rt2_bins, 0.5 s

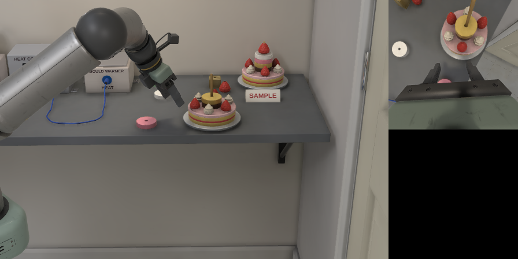R 649 15 81, 48 -10 -87, -20 -98 0, 64. Camera -398 -1152 733, 63 65 -43, 72 -70 -1

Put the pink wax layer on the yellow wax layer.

0 74 164 114 131 143 162 107
